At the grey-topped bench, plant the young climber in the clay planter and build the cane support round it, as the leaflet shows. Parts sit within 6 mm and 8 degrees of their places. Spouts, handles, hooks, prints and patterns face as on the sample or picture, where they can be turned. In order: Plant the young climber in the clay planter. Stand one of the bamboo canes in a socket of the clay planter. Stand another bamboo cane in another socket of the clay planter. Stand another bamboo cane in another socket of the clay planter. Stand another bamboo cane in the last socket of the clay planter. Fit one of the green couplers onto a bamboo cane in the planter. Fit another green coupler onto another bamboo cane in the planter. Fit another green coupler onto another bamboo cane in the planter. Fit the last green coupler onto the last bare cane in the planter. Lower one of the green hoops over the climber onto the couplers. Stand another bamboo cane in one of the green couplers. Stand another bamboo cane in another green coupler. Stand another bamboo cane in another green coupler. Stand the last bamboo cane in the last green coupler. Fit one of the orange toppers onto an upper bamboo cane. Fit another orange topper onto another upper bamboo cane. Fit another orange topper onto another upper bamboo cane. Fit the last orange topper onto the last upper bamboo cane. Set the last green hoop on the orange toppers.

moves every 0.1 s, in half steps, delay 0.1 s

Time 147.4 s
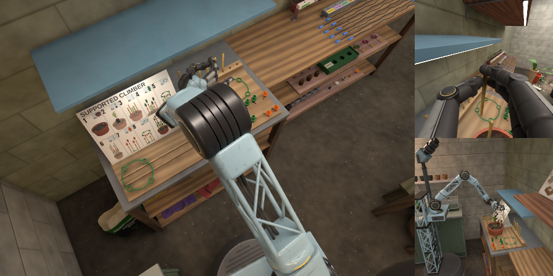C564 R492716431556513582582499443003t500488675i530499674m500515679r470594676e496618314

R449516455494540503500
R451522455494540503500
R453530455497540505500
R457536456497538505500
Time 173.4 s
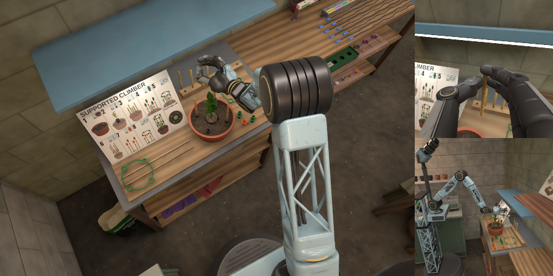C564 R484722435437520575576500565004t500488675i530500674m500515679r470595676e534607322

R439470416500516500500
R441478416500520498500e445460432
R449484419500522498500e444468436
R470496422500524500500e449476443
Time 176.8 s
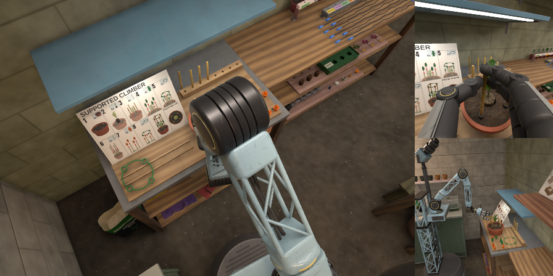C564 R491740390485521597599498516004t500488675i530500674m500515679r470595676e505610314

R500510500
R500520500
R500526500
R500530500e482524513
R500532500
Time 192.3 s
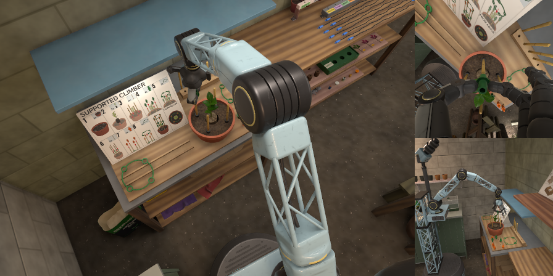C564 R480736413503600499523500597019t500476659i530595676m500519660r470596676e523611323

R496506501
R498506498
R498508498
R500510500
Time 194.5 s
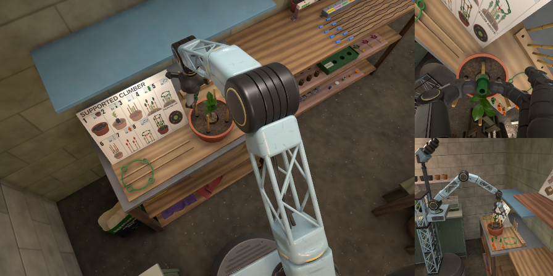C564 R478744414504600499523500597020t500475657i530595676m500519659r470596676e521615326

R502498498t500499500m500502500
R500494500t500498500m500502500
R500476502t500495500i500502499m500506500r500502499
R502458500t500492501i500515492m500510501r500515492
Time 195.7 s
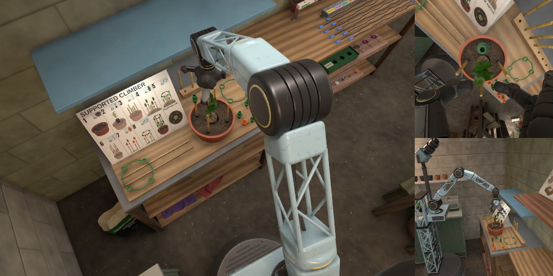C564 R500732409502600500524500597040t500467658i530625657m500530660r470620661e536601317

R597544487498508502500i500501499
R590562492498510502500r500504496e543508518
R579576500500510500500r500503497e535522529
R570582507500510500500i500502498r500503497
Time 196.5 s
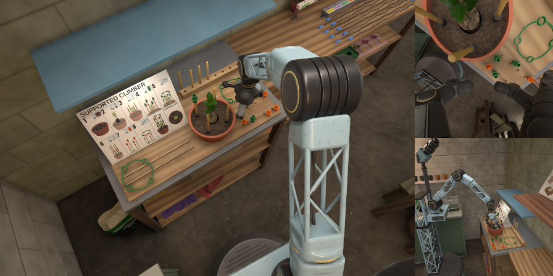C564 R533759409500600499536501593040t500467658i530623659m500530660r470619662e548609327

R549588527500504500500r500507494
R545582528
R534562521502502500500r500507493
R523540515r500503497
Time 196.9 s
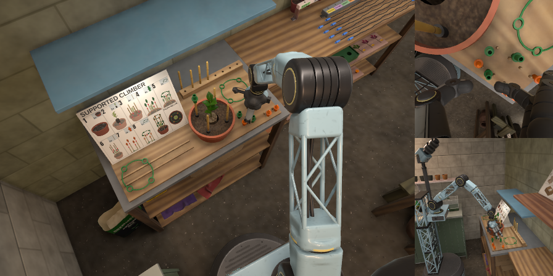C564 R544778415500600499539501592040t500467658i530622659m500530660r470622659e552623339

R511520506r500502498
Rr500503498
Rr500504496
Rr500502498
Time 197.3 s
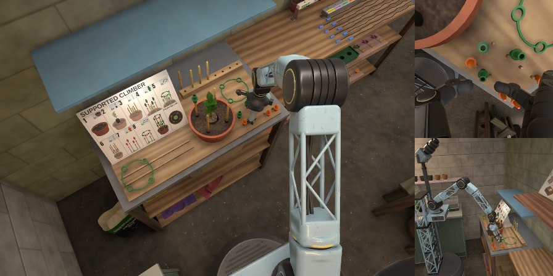C564 R547784417500600499539501592040t500467658i530622659m500530660r470623659e554627342

hold
hold
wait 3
R500516500
R502532498
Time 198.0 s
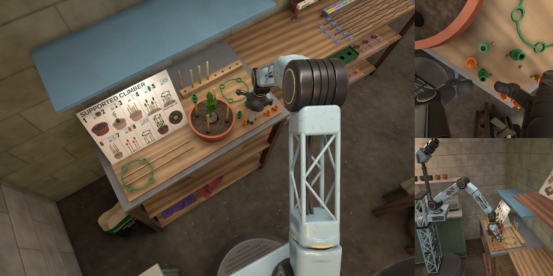C564 R547784417500600500539500592040t500467658i530622659m500530660r470625657e554628342

R502538498
R500536498
R500534498
R500530500
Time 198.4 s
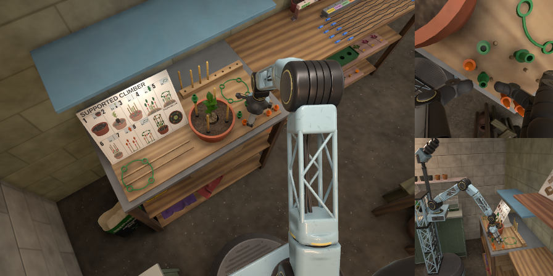C564 R547792416500600499539501592040t500467658i530622659m500530660r470625657e553633345

R500518500
hold
hold
hold
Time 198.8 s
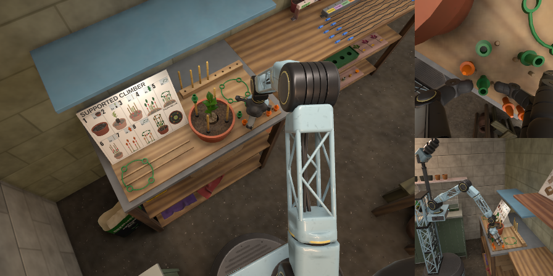C564 R547796416500600500539500592040t500467658i530622659m500530660r470625657e553634346

Rt500502500i500502498m500499500
Rt500506500m500495500
hold
Ri500503497m500495500
Rt500503500m500495500
Rm500495500
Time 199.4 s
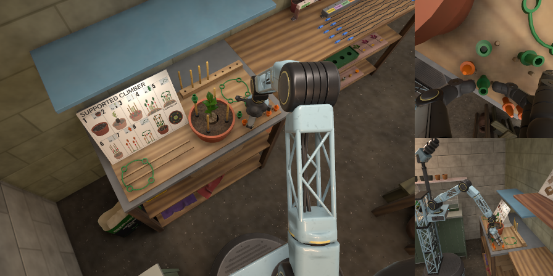C564 R547796416500600500539500592029t500472658i530621660m500525660r470625657e553634346

Rt500503500m500495500
Rt500503500m500495500
Rt500504500m500495500
Rt500501498i500503497m500496498r500499501
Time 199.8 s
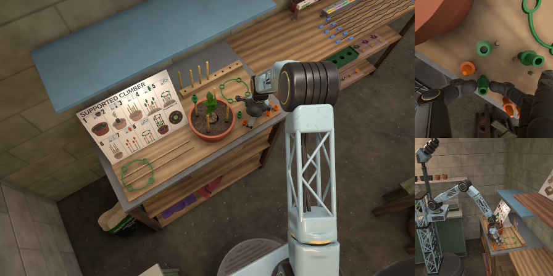C564 R547795416500600500539500592021t500475658i530621660m500520660r470625657e553634346

R500496500t500502498i500502498r500496504
R500478500500502500500t500503498i500501499m500494497r500495505
R500456498500506500500i500501499r500496503
R493430491500516500500t500504499i500501499
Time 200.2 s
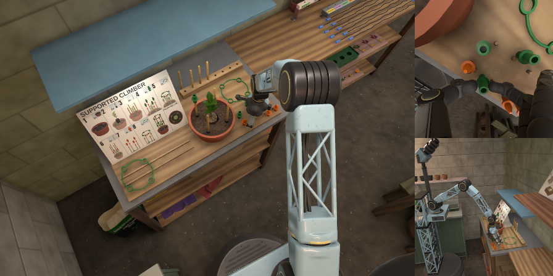C564 R547791416500600500541500591020t500475657i530619662m500519659r470619662e553631344

R483414482500528500500i500501499m500494498r500499500
R471406472500536500500t500505498i500501499m500493497e478428449
R464404465500538502500t500505498i500501499m500491496r500503497e475426441
R462404461500538502500e466428436
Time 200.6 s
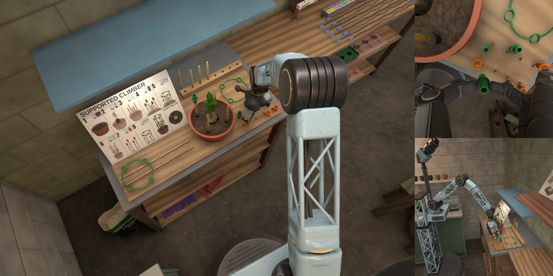C564 R541771411499600501562500578019t500476658i530616665m500519660r470613667e548615333

R455408456498536500500t500506497i500501499m500489495r500504497e459432433
R448412453498536500500e459438431
R444414454498538500500t500507497i500502499m500488494r500503497e459444431
R436420455498538500500
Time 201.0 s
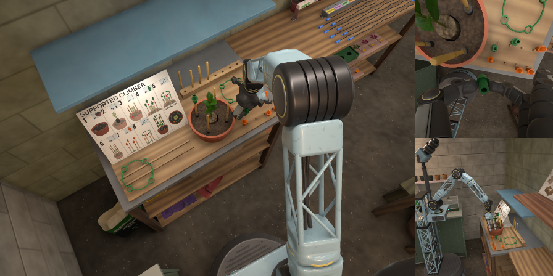C564 R532754402499600501579500561019t500476657i530613666m500519660r470614666e542604322

R427426457498538498500t500508497i500501499m500486493r500501499
R417436460498538498500
R409444463498538500500t500509496i500497502m500484491r500503498
R402458469498536500500t500510496i500496503
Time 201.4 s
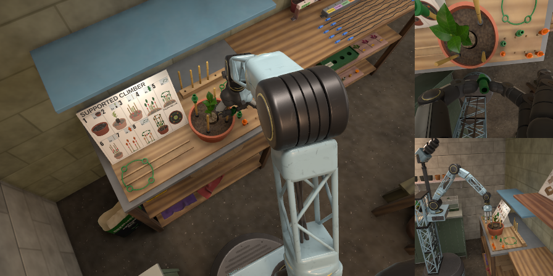C564 R516739393500600501594500535019t500476658i530614665m500519661r470611668e532595307

R401470475498536500500i500495503m500483490
R410486483498532500500
R428498491498526500500t500511495i500497502m500481489r500499500
R457508496498518500500i500495503m500480489r500498501
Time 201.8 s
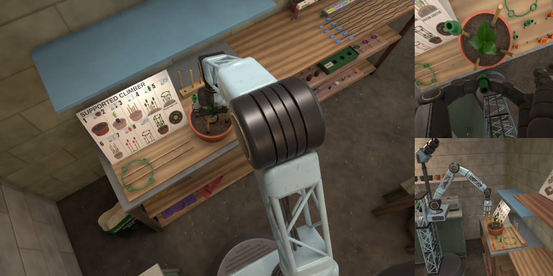C564 R496733388500600501599500510019t500476658i530609669m500519661r470613667e521593300

R482512499498510500500
R496508499500504500500t500512494i500496502m500479487r500494504
Ri500496502m500478486r500493504
R500500500t500513494i500495502r500494504
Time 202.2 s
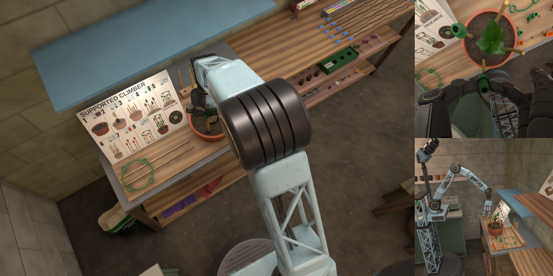C564 R492735388500600500600500503019t500476658i530603672m500519661r470607670e517595300

Ri500495502m500477485r500495503
Rt500514493i500495502m500476484r500495503
hold
Ri500497502
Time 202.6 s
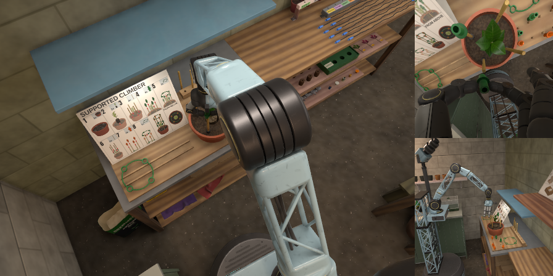C564 R492735388500600500600500503019t500477658i530597675m500519661r470601674e517595300

hold
hold
R501500506497500494500
R500502512494500489500
R498502516494500487500i500499500r500498501
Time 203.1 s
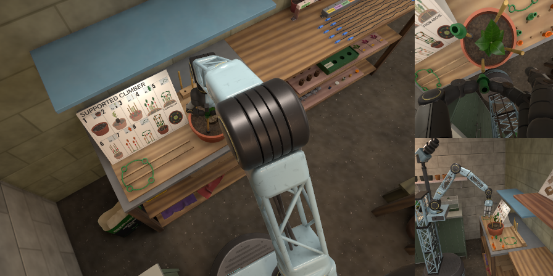C564 R492735389504600498600496503019t500477658i530596676m500519661r470601674e515597302

R498502514494500487500
R499502508495500491500
R499504506497500494500
R502506502
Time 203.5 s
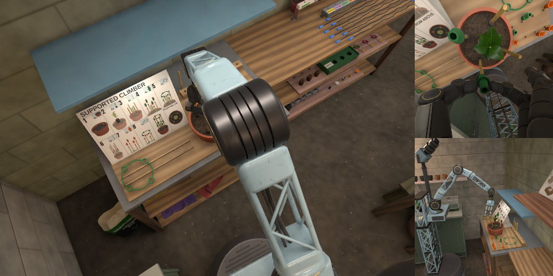C564 R492736392511599494599489503019t500477658i530594676m500519661r470599675e511600305

R502508500
R500510500
R500510500
R500506500
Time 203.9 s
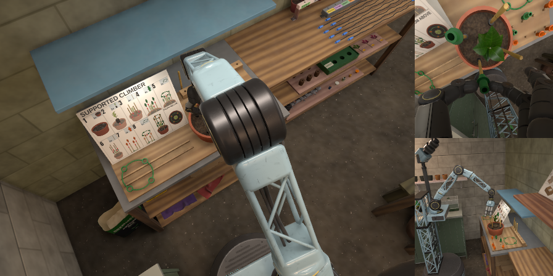C564 R492738392511599494599489504019t500477658i530594676m500519661r470599675e510601305

hold
hold
R500514500
R500526500
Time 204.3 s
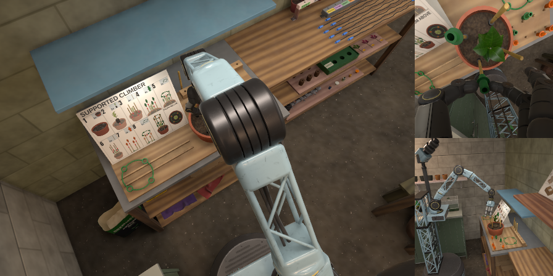C564 R492738392511599494599489504019t500477658i530595676m500519661r470599675e510602306

R500534500t500513494m500475483r500499500
R500538498
R500532498
R500524498r500497501
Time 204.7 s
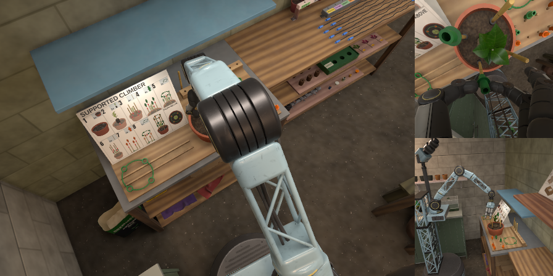C564 R492743392511599495599489504019t500477657i530595676m500520661r470598675e509603307

Rt500513494m500475486
hold
hold
R500510500t500507498m500487494
R500506500t500500501m500499500r500501500e507500507
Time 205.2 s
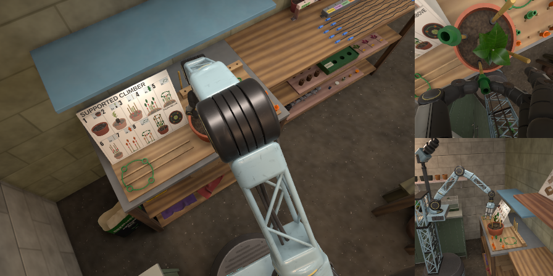C564 R492743392511599495599489503019t500477656i530595676m500520661r470595676e508604307

R500502500t500499500m500501500e509498505
R502498500
R500496498t500498500m500501500r500499500
R500492498t500498500m500502500
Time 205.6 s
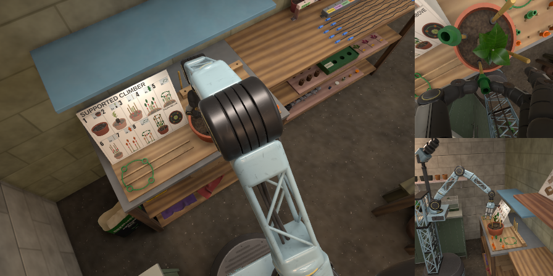C564 R492743392511599494599489504021t500476657i530595676m500521660r470596676e509603308

R500474500t500494500i500502499m500505500r500502499
R502458502500502500500t500491501i500515492m500509500r500515492
R505450503500504500500i500520489r500520489
R510452511500508500500t500496501i500520488r500521486
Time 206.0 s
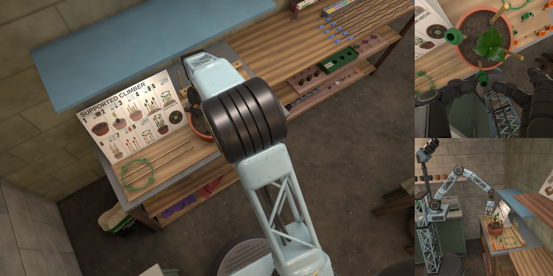C564 R492735392511599494599489502036t500469657i530607670m500529661r470609669e511600305

R526456535500518502500i500514490
R545466558501526504500i500510492
R562484575503532504500r500507494
R567502581505534503500i500504497
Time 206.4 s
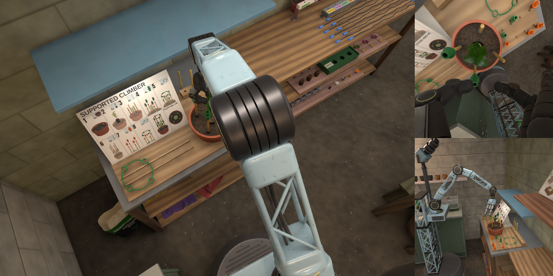C564 R501728403508599494598491484039t500467658i530623659m500530661r470618663e515601309

R567522581505536503500i500502498r500505496
R566538577504536501500r500503497
R564556571504536501500i500501499r500502498
R558566564507536503500i500504496
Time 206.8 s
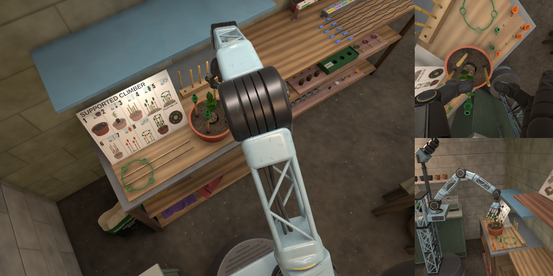C564 R515736419505600494591493458039t500467658i530622660m500530661r470624658e517611321

R555576554507536503500i500504496
R552584547504536501500
R547590543504536501500
R544594538505536503500i500503497
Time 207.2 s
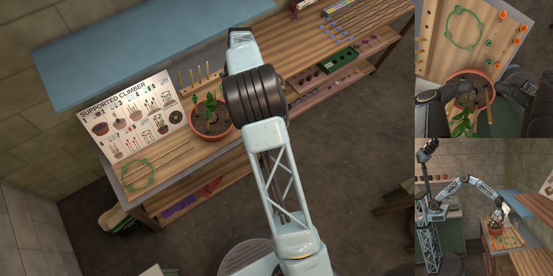C564 R526753430503600496576495435039t500467658i530622660m500530661r470624657e520625334

R543594532505538503500i500503497
R543594530504536501500
R543594528504534501500
R540586524504532501500i500503497
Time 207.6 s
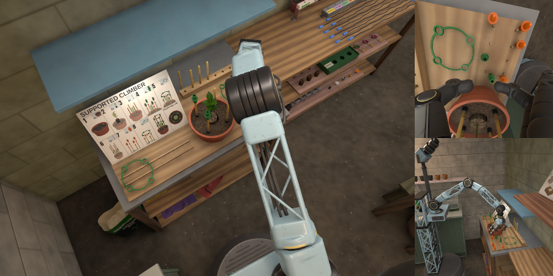C564 R535774437500600497556498417039t500467658i530621660m500530661r470624657e523639344

R535566517504524501500e520542527
R524544512504514501500
R511522506i500503497
R504508501502502500500
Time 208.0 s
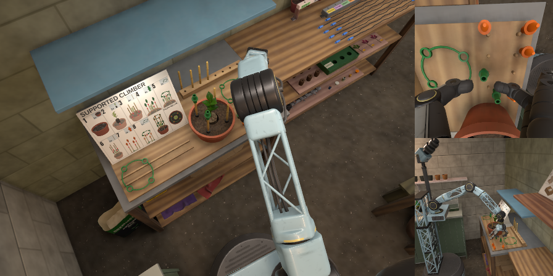C564 R541784440499600499545500411039t500467658i530620661m500530661r470624657e526646348

Ri500503497
Ri500503497
Ri500503497
Ri500507494
hold
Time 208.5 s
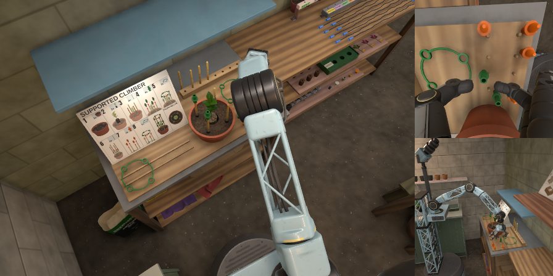C564 R541784440499600500545500411039t500467658i530617663m500530661r470624657e526646348

Ri500507493
Ri500503497
Ri500502498
Ri500503497
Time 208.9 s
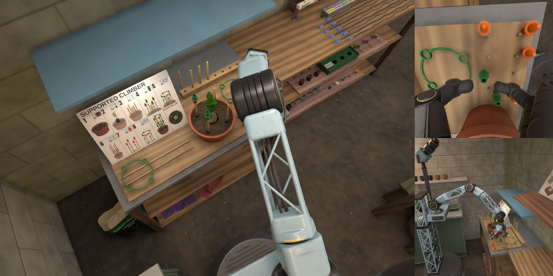C564 R541784440499600500545500411039t500467658i530622659m500530661r470624657e526646348

R500502498i500504496
R495514497
R493528497
R496536499500500498500
R498536498
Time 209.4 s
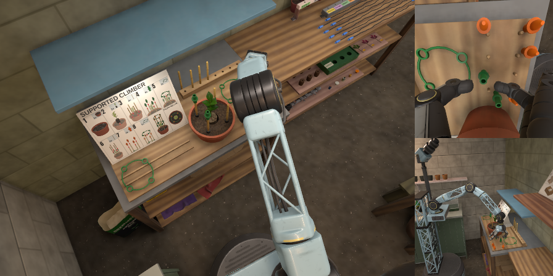C564 R540787439499600500545500411039t500467658i530622660m500530661r470624657e525648349

R500534498
R500528500
R500516500
hold
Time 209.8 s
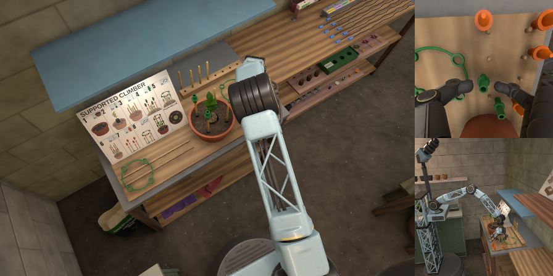C564 R540795439500600500545500411039t500467658i530622660m500530661r470624657e525653351

hold
hold
Rt500502500i500503497m500498499
Rt500505500m500494499
Rt500505500
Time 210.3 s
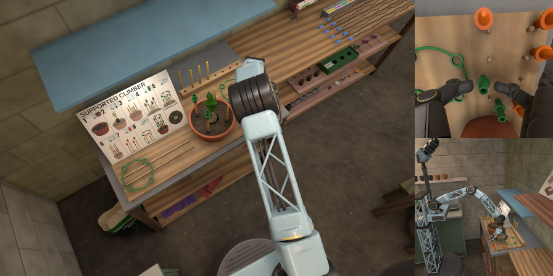C564 R540795439500600500545500411035t500469658i530621660m500528660r470624657e525653351

Rt500504500m500495500
Rt500503500m500495500
Rt500503500m500495500
Rt500503500m500495500
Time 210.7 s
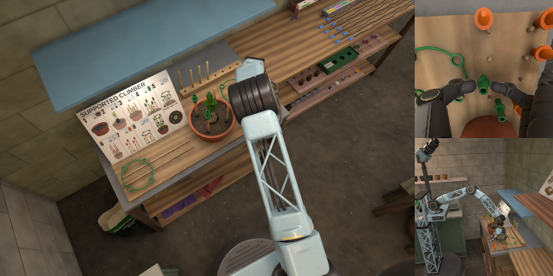C564 R540795439500600500545500411025t500473658i530621660m500522660r470624657e525653351

Rt500504500m500495500
Rt500499500m500499500
Rt500502498i500502498m500496497r500498502
R500498500i500501499r500495504
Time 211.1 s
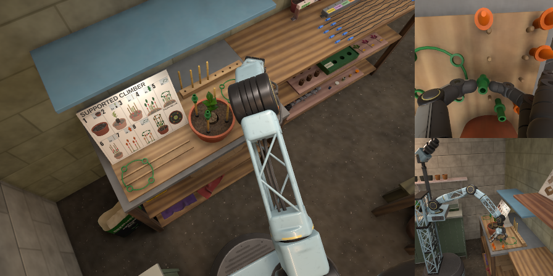C564 R540795439500600500545500411022t500474658i530621661m500519660r470624657e525653351

R500480500t500504498i500500499m500495498
R498456500500498500500t500503499i500501499
R489430496500490500500i500501499m500495499r500496503
R476414490500480500500t500504499m500494498r500496503
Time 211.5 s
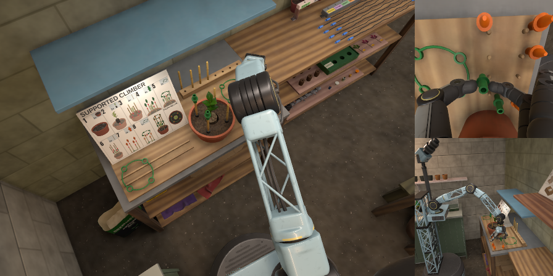C564 R539787439500600500547500412020t500475657i530617664m500519660r470619662e524647348

R461408482500474500500t500505498i500502499m500493497r500495504
R450408475500468500500t500506498m500492496r500496503
R445408474500466500500i500501499m500491496r500496503
R447406474498464498500i500498501m500490495r500497502
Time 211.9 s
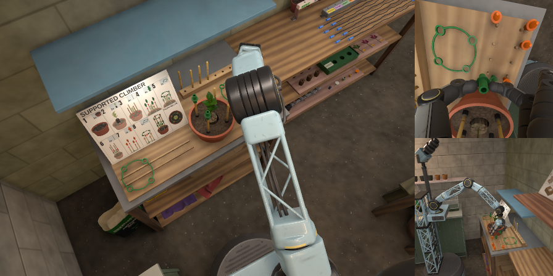C564 R529767434500600501566501425019t500476658i530618663m500519660r470613666e521632339

R452404475498464498500t500507497i500496503m500488494r500497502
R454404475500464500500i500495503r500497502
R452404475500466500500t500508497i500494504m500487494r500497502
R449408473498466500500i500495503m500486493r500497502
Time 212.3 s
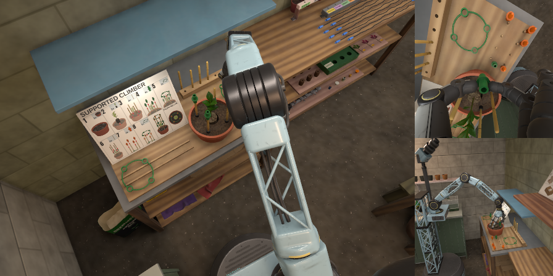C564 R519746429500600501584500445019t500476658i530612667m500519660r470610668e519618328

R436422476498468500500t500509496i500495503m500485492r500497502
R430438478498472500500
R428466481498478500500i500496502m500483491r500497502
R435492486498484500500
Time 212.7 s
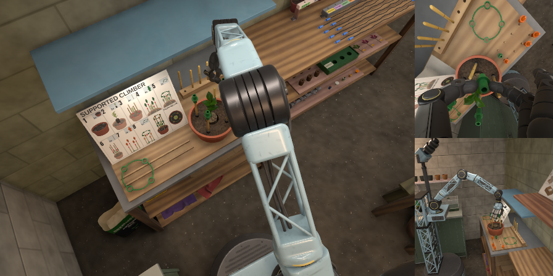C564 R504733424500600500593500464019t500476658i530607670m500519661r470607670e516611321

R456510493498490500500t500510495i500497502m500482489r500496502e492506501
R480514499i500497502m500481489
R496510501500498502500t500511495i500497502r500497502
Ri500497502m500480488r500497501
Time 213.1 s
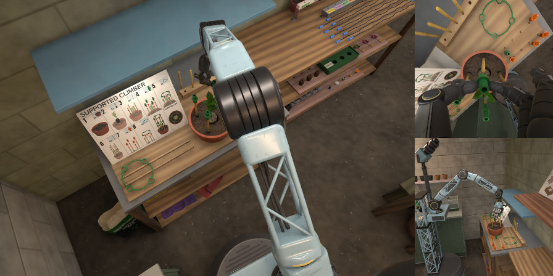C564 R498735423500600500595500469019t500476658i530603672m500519661r470603672e515613322

hold
Rt500512494i500497502m500478487r500497501
hold
Rt500513494i500496501m500477486r500497502
Rt500514493i500497501m500476485r500497502
Ri500497501m500476484r500497502
